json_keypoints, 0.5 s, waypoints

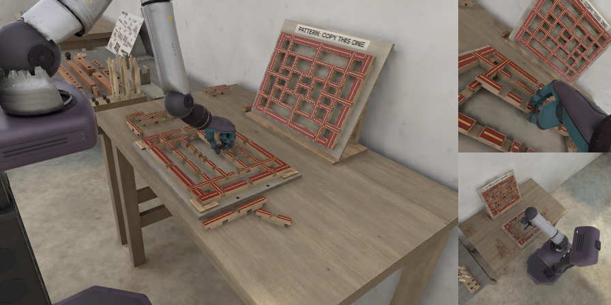R 513 -3 855, 17 2 -99, 99 -1 17, 9, tips 14 32 125, 23 56 126, 7 57 125, -10 43 56, -22 42 51. Base. Camera -10 -769 1377, 51 70 -50, 82 -57 3
{"arm": {"points": [492.5, -5.7, 973.6, 498.3, -2.8, 852.9, 526.9, -3.1, 857.7], "thumb": [13.7, 32.4, 125.1], "index": [23.3, 56.2, 125.9], "middle": [6.8, 56.8, 125.4], "ring": [-10.1, 42.7, 55.9], "little": [-22.0, 41.6, 50.7]}, "base": [0.0, 0.0, 0.000]}

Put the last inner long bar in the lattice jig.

{"arm": {"points": [508.4, -5.8, 966.9, 504.6, -3.4, 846.6, 524.6, -3.6, 847.6], "thumb": [16.7, 48.4, 120.1], "index": [21.7, 47.9, 123.0], "middle": [5.6, 49.3, 121.8], "ring": [-10.6, 42.2, 56.5], "little": [-21.7, 41.6, 50.6]}}
